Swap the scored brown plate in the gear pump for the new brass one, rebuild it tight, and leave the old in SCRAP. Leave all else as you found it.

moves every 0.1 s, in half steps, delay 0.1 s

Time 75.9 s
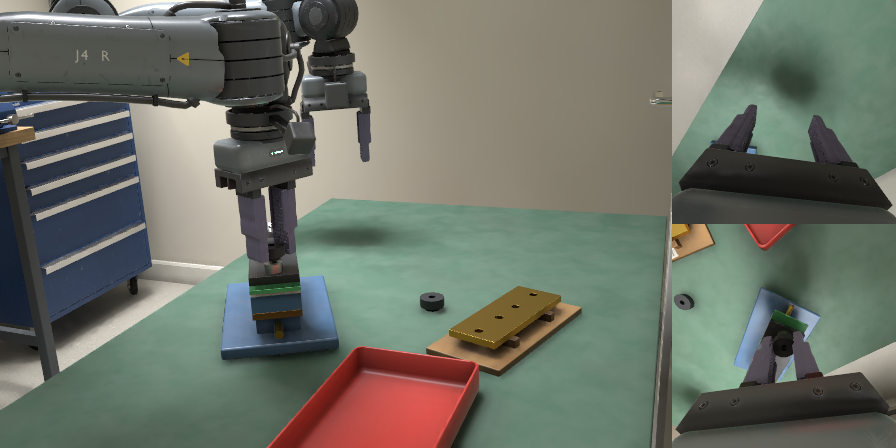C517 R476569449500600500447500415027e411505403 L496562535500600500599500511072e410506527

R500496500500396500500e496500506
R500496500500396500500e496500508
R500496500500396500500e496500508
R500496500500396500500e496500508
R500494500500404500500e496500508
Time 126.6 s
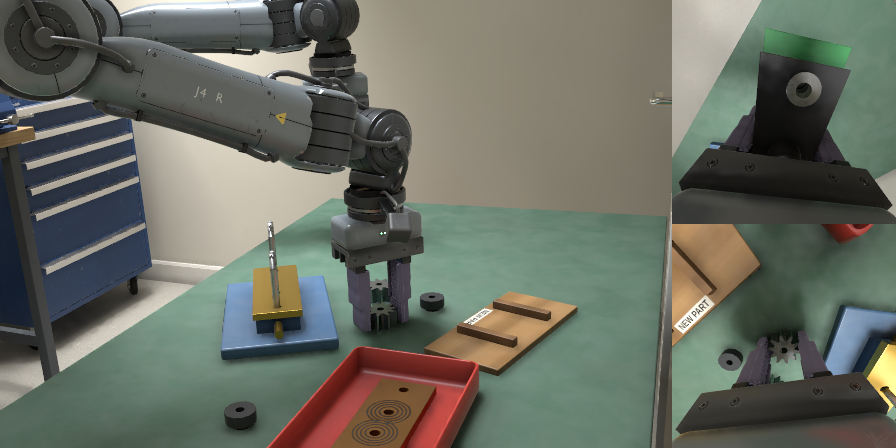C517 R506594456500600500408500460039e435506412 L496563536500600500600500510060e410506528

R502472500
R500444500
R496428502
R490420501
R476420503
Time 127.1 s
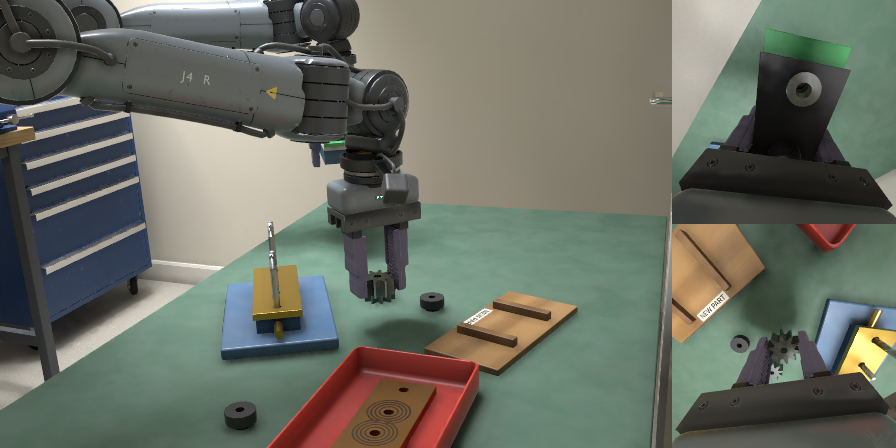C517 R504577456500600500408500460039e429506410 L496563536500600500600500510060e410506528

R458428503
R436444506
R419456509
R409466510
R411476509
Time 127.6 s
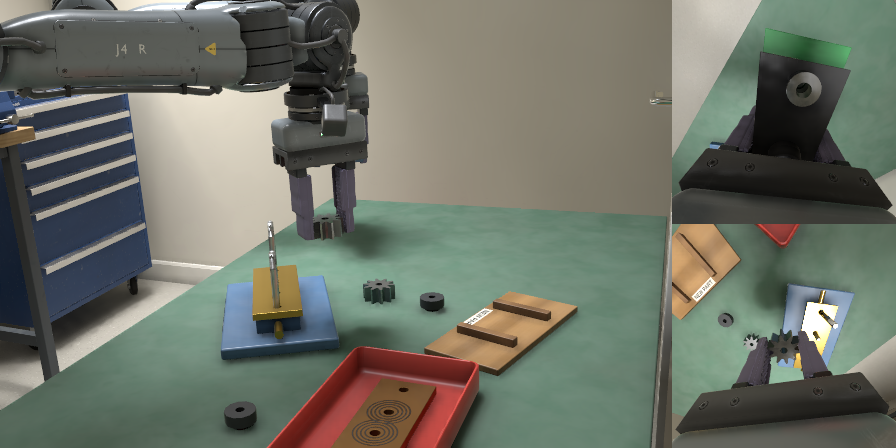C517 R486564458500600500408500460039e415505403 L496563536500600500600500510060e410506528

R432496506
R458514503
R482514503
hold
hold
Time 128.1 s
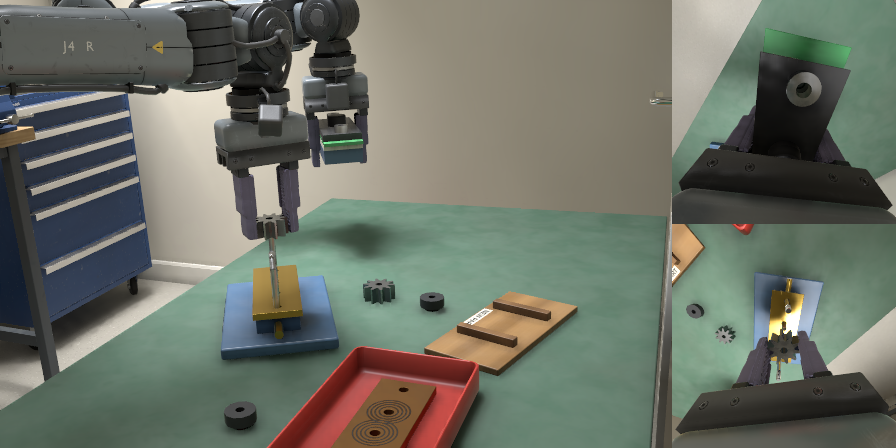C517 R475565459500600500408500460039e410504397 L496563536500600500600500510060e410506528

hold
R500522502500498500500
R500542502
R502546500500498500500
R502540500
R500530500
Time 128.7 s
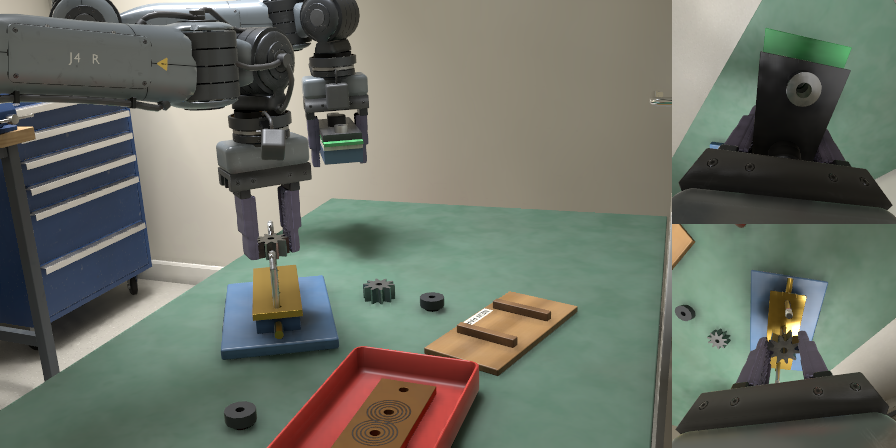C517 R475574459500600500409500459039e412504397 L496563536500600500600500510060e410506528

R500522500
R502518500
R502518500
R502512500
hold
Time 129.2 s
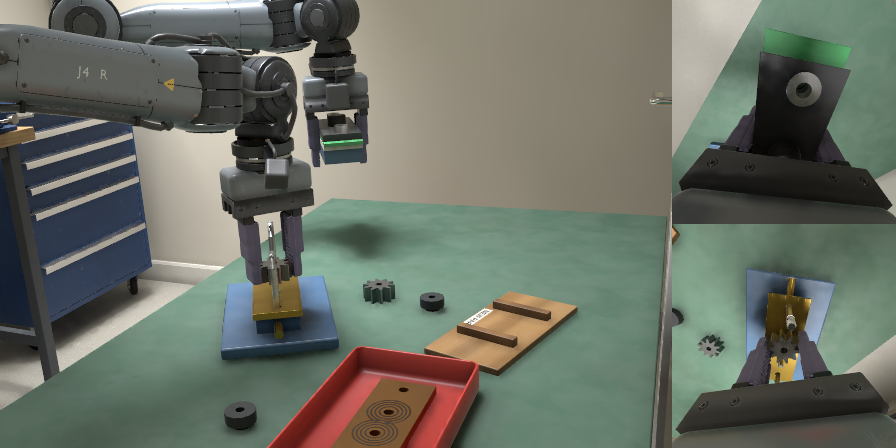C517 R475580459500600500409500459039e414504397 L496563536500600500600500510060e410506528

hold
R500512500
R500522500
R500516500e498500506
hold
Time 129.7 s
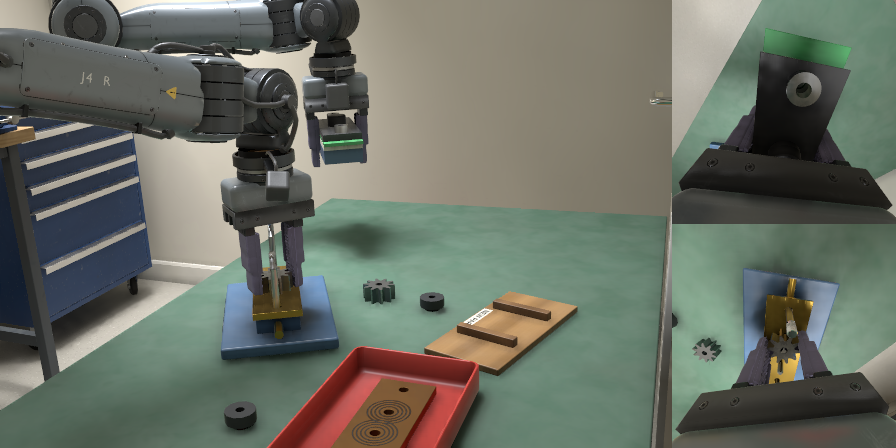C517 R475583459500600500409500459039e414505397 L496563536500600500600500510060e410506528

hold
hold
R502500502500500500515
hold
hold
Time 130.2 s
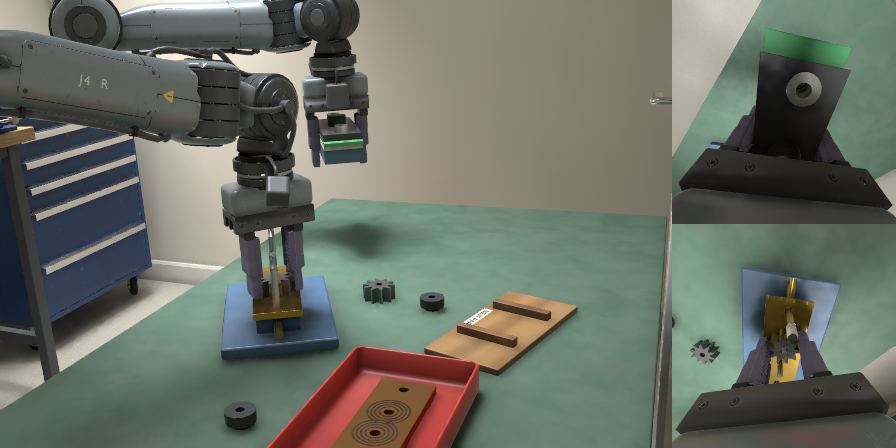C517 R475584459500600500409500459039e414504397 L496563536500600500600500510060e410506528

R500500500
hold
hold
R502496500
R502474500
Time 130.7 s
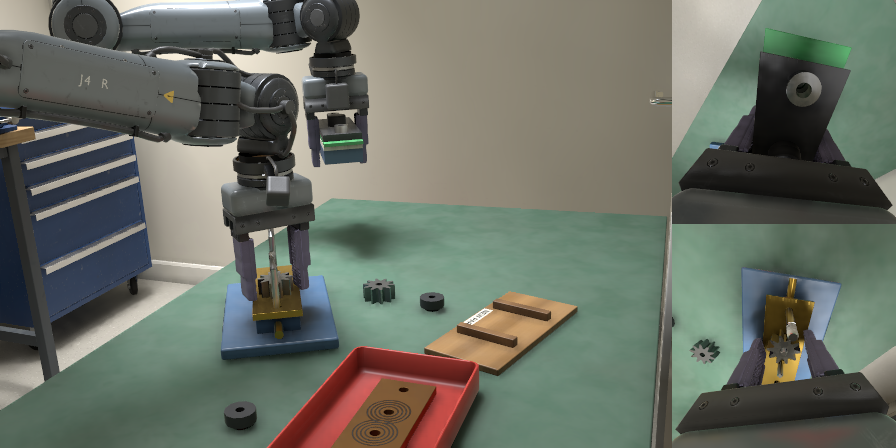C517 R475583459500600500409500459054e414504397 L496563536500600500600500510060e410506528

R500448502
R500430500
R502424500
R519436511500504500500
R541458525500510500500
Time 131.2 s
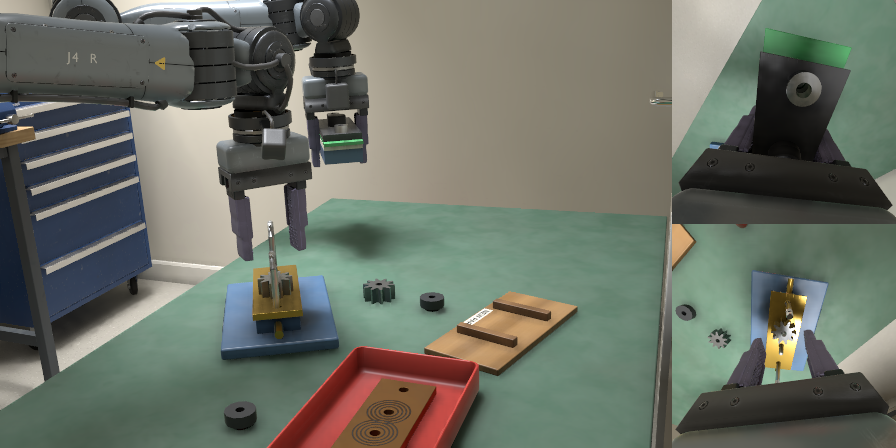C517 R477566460500600500408500460054e411504398 L496563536500600500600500510060e410506528

R562486536500516500500
R576512543500520500500
R583524545500520500500
R585526545500520500500
R578536543500522500500
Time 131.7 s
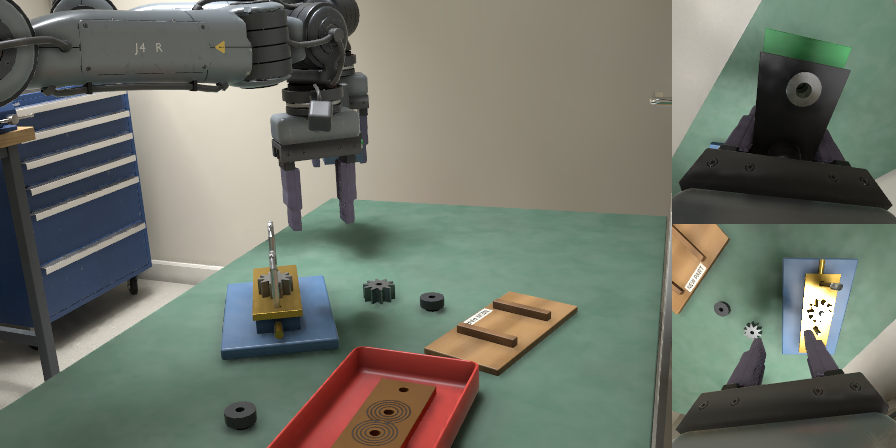C517 R495568470500600500403500475054e428506413 L496563536500600501600500510060e410506528

R566550538500522498500
R541556523500516498500
R517552509500510500500
R504532502500506500500
R502510502
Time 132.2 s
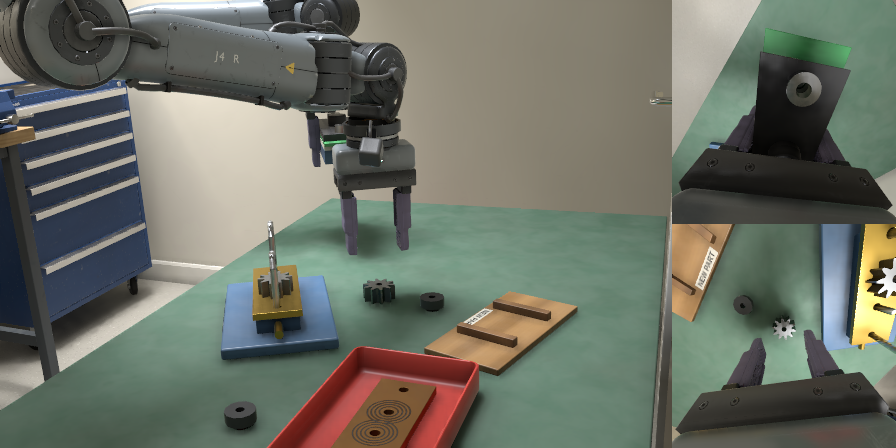C517 R507581476499600499401499490054e439504421 L496563536500600500600500510060e410506528

hold
R500500500
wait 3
R500500500
hold
hold
R498520500
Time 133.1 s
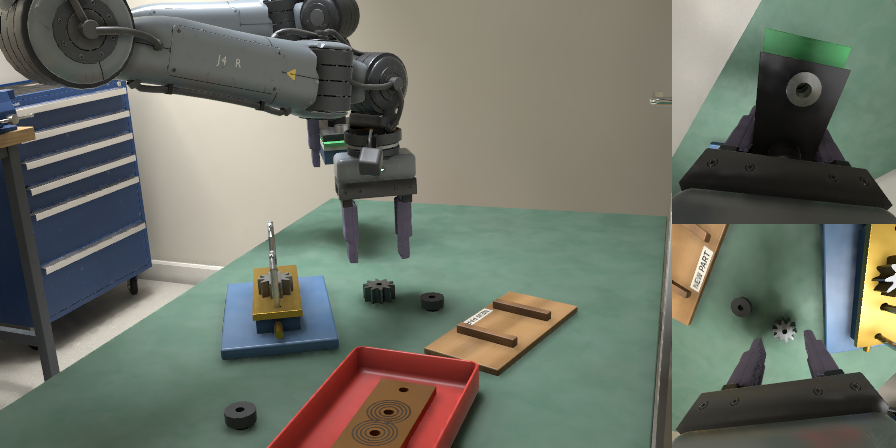C517 R507581476500600499400500490054e439504421 L496563536500600500600500510060e410506528

R498540500
R498548500
R500546502
R502536500
R502524500
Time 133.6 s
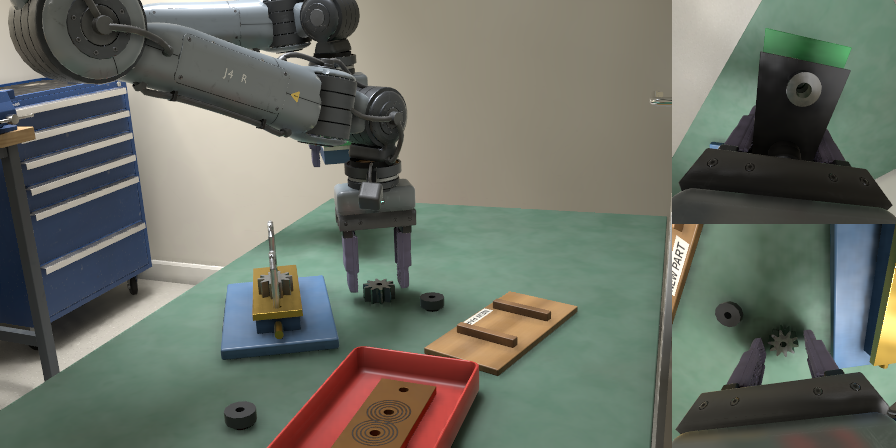C517 R506593476500600499401500490054e442504423 L496563536500600500600500510060e410506528

R500512500
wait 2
R502500500
R502500500500500500460
R502500500502500500460
R500500500502500500460
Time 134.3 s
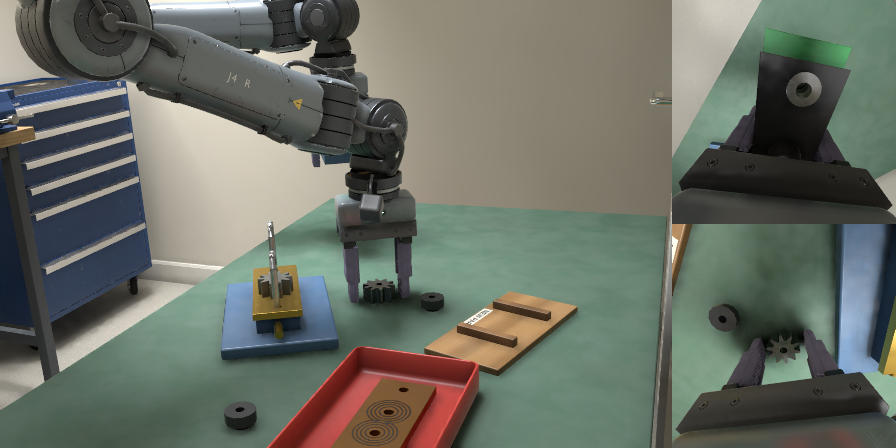C517 R507594476500600500400500490054e442503424 L496563536500600500600500510060e410506528

hold
hold
R502500500498500500460
R502500500498500500490
R502500500500500500490
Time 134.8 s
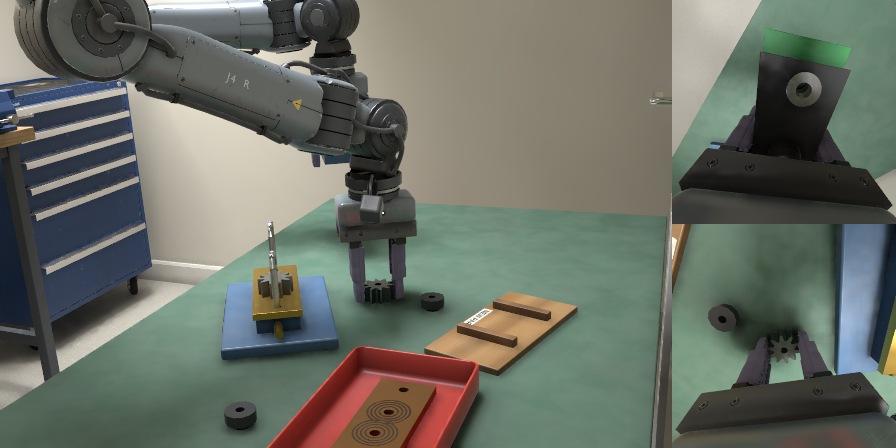C517 R506594476500600500401500490039e443503424 L496563536500600500600500510060e410506528

R500496500500500500490
R500470500
R500442502
R496426500
R486418497
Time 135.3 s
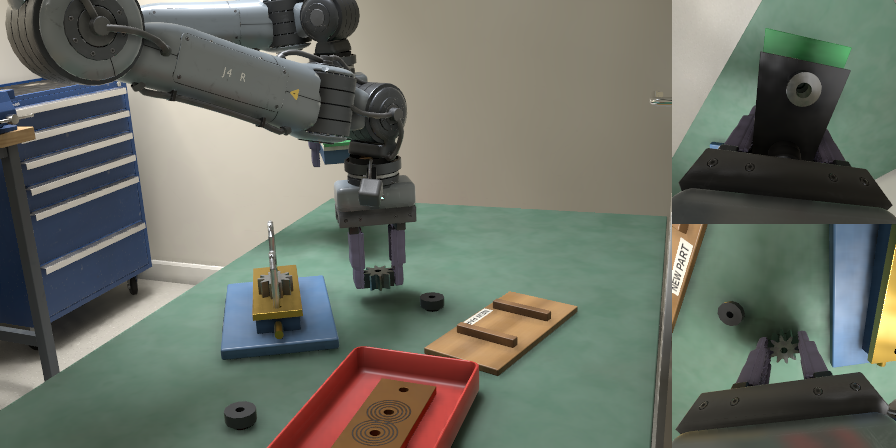C517 R506586476500600500401500490039e439505421 L496563536500600500600500510060e410506528

R470420492
R453430487
R431444482
R415458479
R407470476
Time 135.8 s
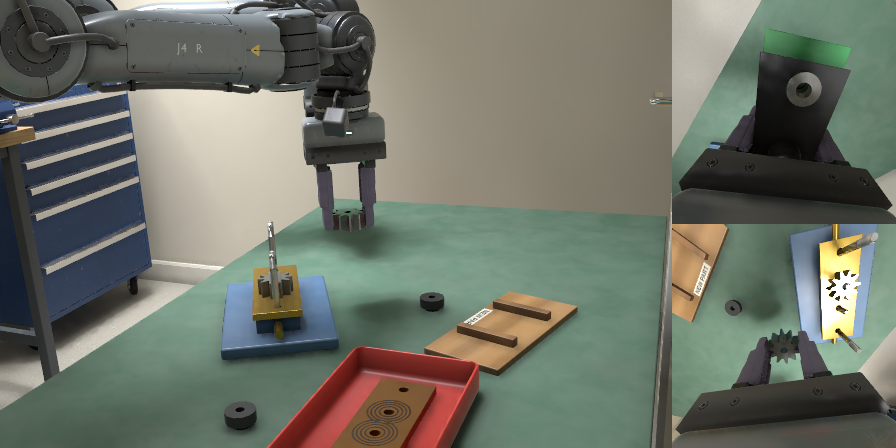C517 R493567473500600500400500490039e425506410 L496563536500600500600500510060e410506528

R411478477500500500500
R431496482
R457514489
R480514497
hold
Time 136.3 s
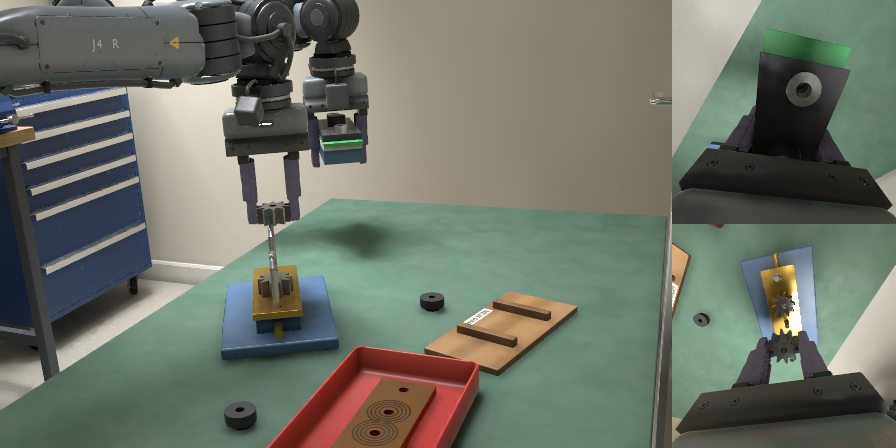C517 R474565468500600500401500490039e416505399 L496563536500600500600500510060e410506528

hold
hold
hold
R502520500500502500500
R502542498
R502548498
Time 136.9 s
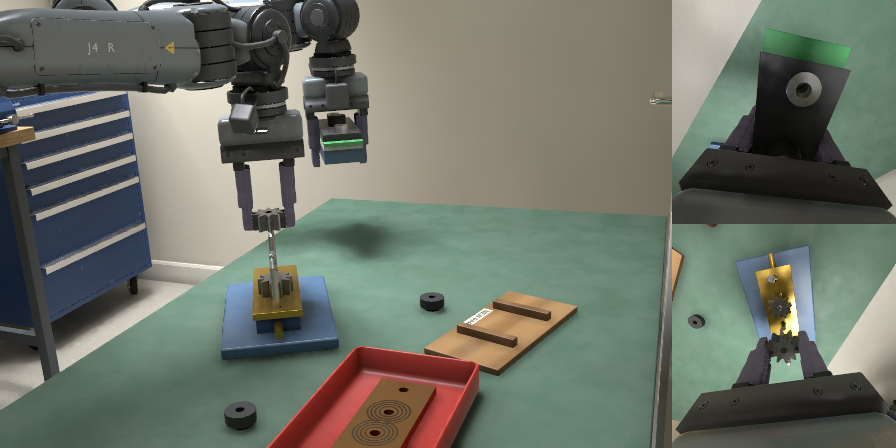C517 R474569468500600499400500491039e416505400 L496563536500600500600500510060e410506528

R500540500
R500530500
R500520500
R502518500
R500518500
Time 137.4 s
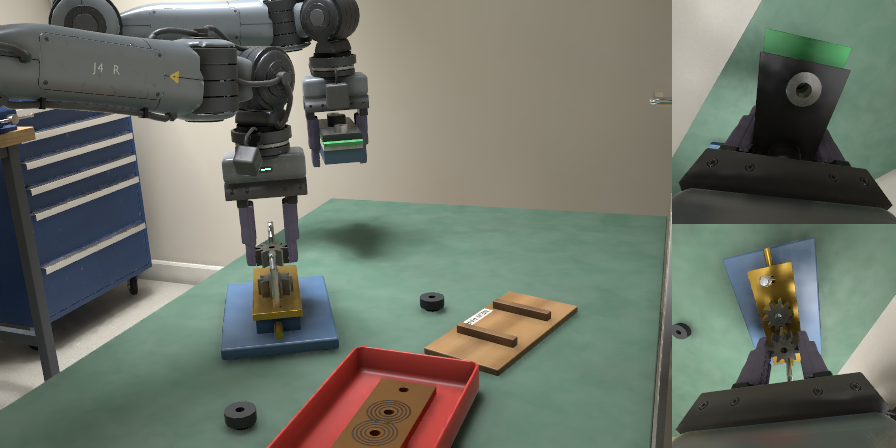C517 R474578468500600500400500491039e417505400 L496563536500600500600500510060e410506528

R500512500
hold
hold
hold
R500512500
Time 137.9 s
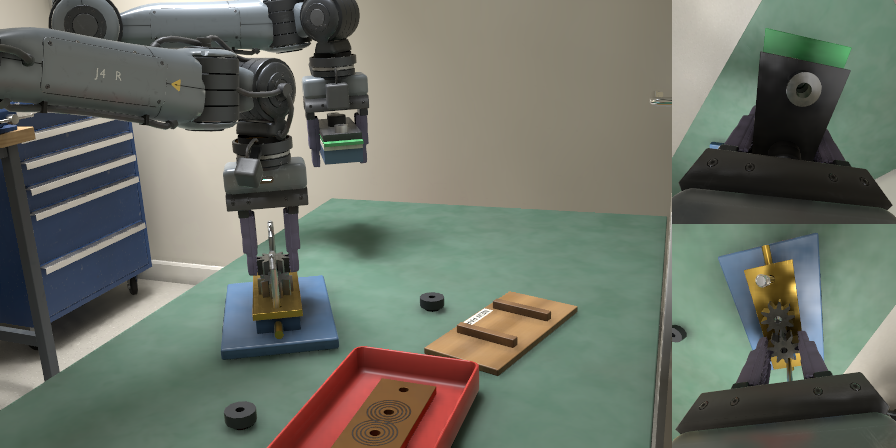C517 R474580468500600500400500491039e417505401 L496563536500600500600500510060e410506528

R500522500
R500516500e496502508
Re494500508
R500500500
R502500500500500500500
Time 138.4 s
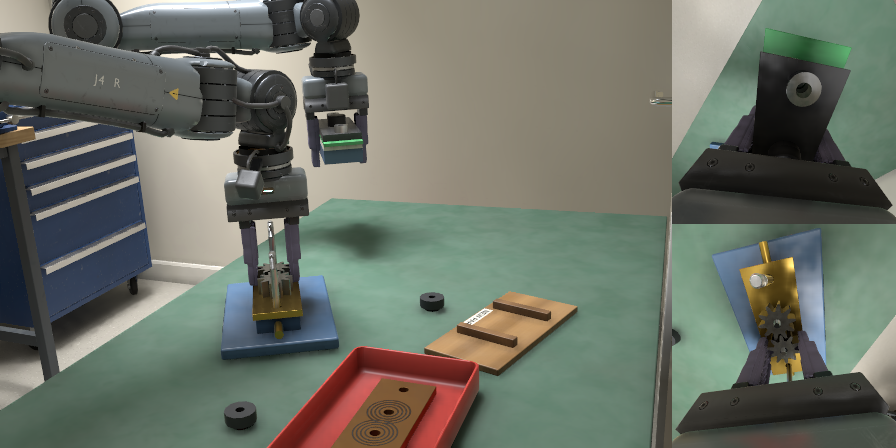C517 R474583468500600500400500491039e417505402 L496563536500600500600500510060e410506528

hold
R500500500500500500515
hold
hold
hold
hold
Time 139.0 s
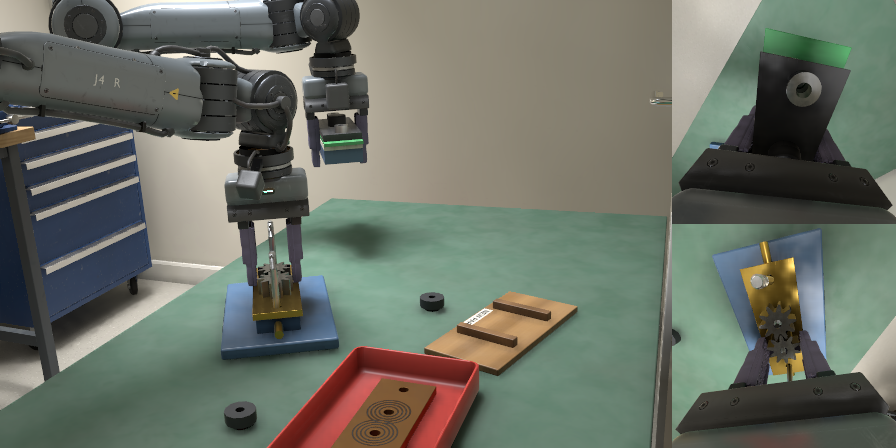C517 R474583468500600500400500491054e417505402 L496563536500600500600500510060e410506528

hold
R502494500 L500496498
R502470500 L493496480
R500442500 L487494457
R498422500 L482494435
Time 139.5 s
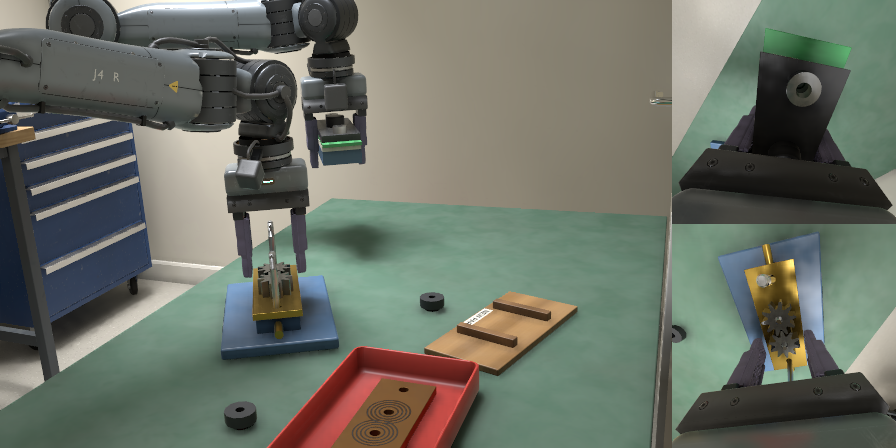C517 R474574468500600500400500491054e416505401 L494563529500600501600500510060e408506528

R500418494500498500500 L481494425
R500436468500480500500 L479496421
R496462438500460500500 L477494418
R493486411500446500500 L475496416
R494502399500438500500 L475496416
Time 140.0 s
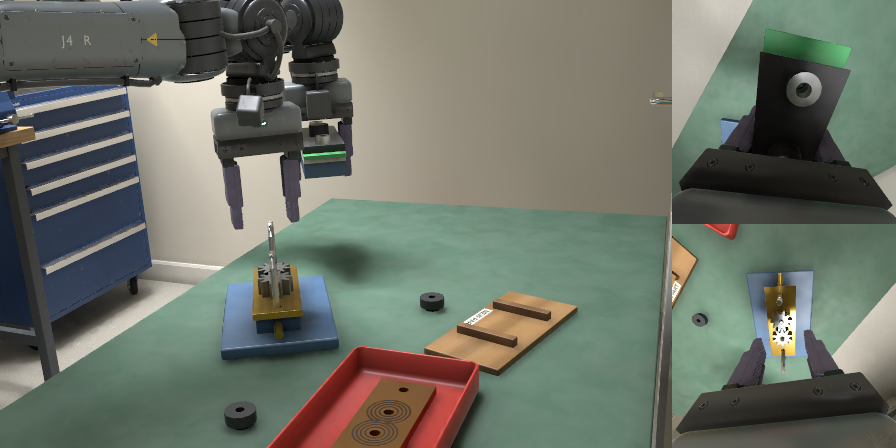C517 R474562455500600500406500465054e407503394 L488562509500600501600500510060e403506530

R496508398500436500500 L477494418
R496508396498436500500 L479494419
R494508395498434500500 L477494418
R494508395500434500500 L477494416
R494512395500434500500 L477494418
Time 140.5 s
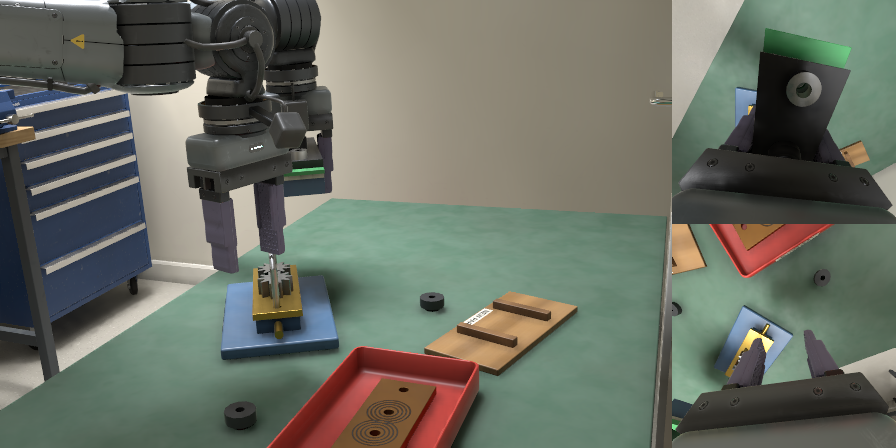C517 R472565426500600500444500417054e387497402 L481562486500600501600500510060e406506532

R496518398498432498500 L479494419
R495540412498430498500 L479494417
R496562432500432500500e517506457 L479498419
R501566458500446500500e523504427 L484514439
R501556484498466500500e521500425 L490530463
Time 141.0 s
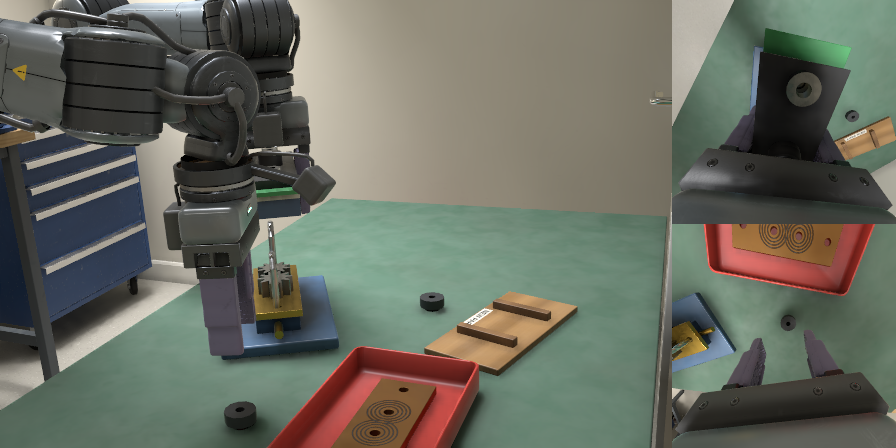C517 R471579405500600500506500400054e388497399 L475565464500600501600500510060e414506529

R500532498498484500500e511498455 L495534486
Re505498486 L498526498
L500512502
hold
hold
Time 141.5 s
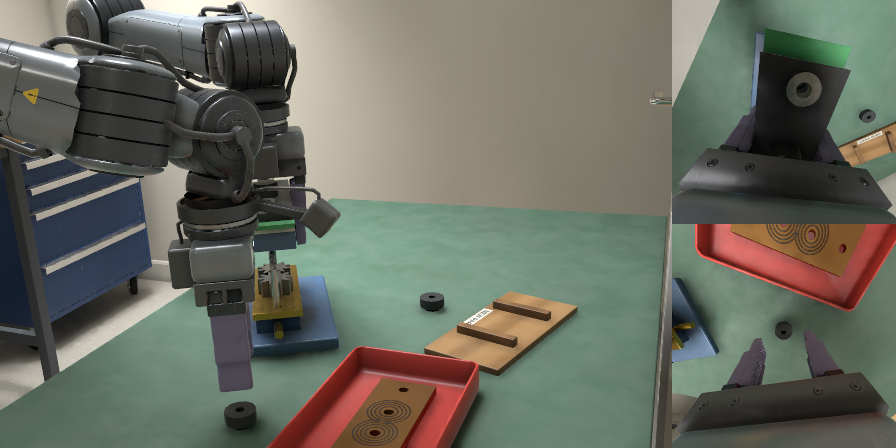C517 R471581405500600500510500400054e390497393 L475570463500600500600500510060e417506530

hold
L502502500
L502510500
L502512502
L502510502
L500504500
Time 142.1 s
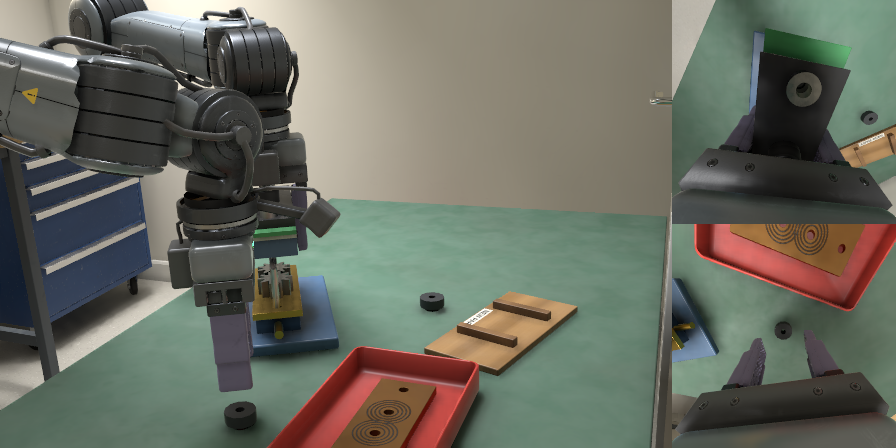C517 R471581405500600500510500400054e390497393 L475573464500600500600500510060e418506530

hold
hold
hold
L500506500
L500516500
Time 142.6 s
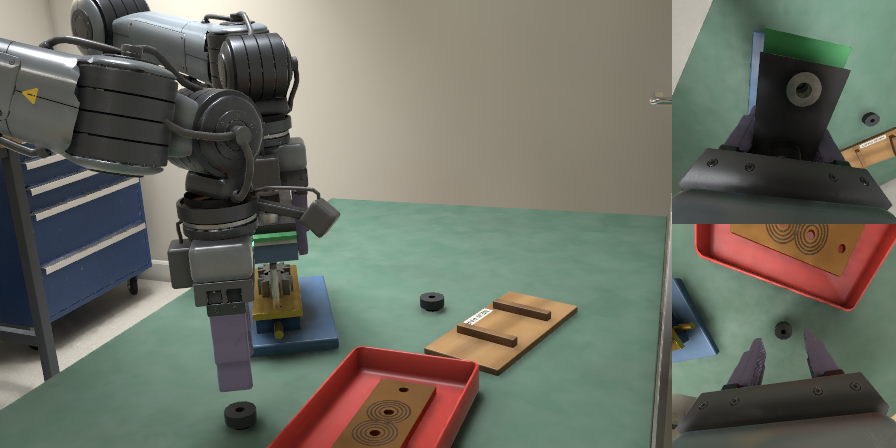C517 R471581405500600500510500400054e390497393 L475575464500600500600500510060e418506531

L500516500
L502508498
L502502498
hold
L500496500
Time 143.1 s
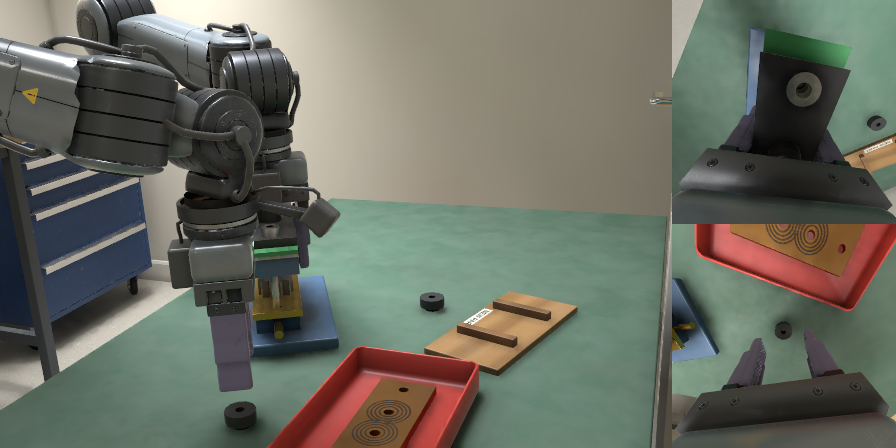C517 R471581405500600500510500400054e390497393 L475577463500600500600500510060e420506531

hold
L500498500
L500510500
L500520500
L502518500
L502510500
L502504500
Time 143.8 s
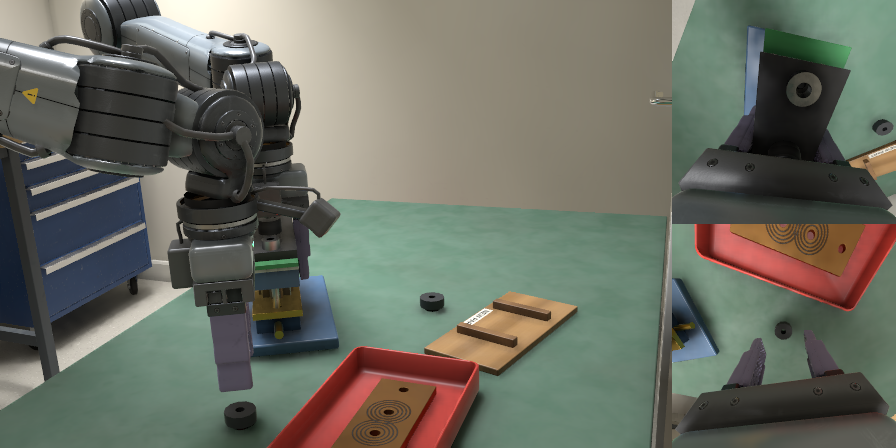C517 R471581405500600500510500400054e390497393 L475582463500600501600500510060e422506531

L500498500
hold
hold
L500512500
L500526500
L502524500
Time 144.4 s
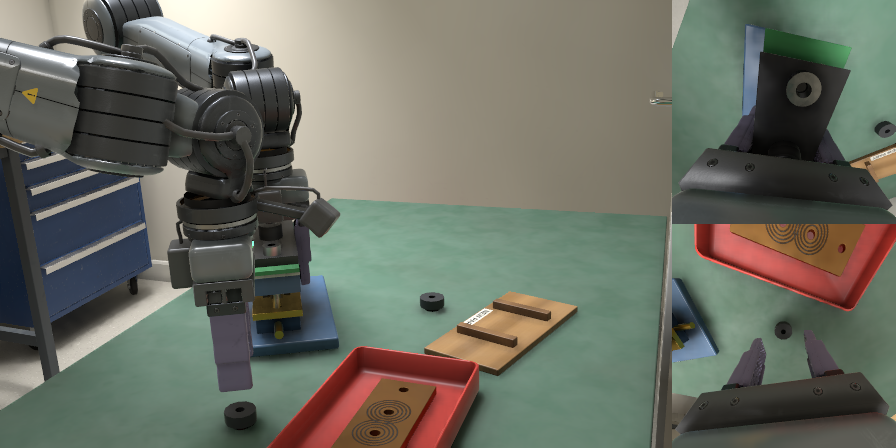C517 R471581405500600500510500400054e390497393 L475585463500600501600500510060e423506531

L502512500
hold
L500498500
hold
hold
R500520502502500500488
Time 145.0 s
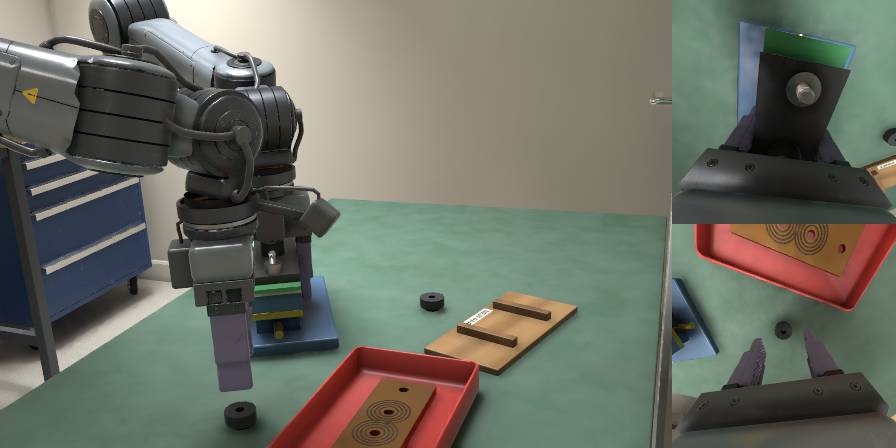C517 R471581405500600500510500400054e390497393 L475588463500600501600500510060e424505531

R498540502
R498548500
R500546500
R500536500
R500524500
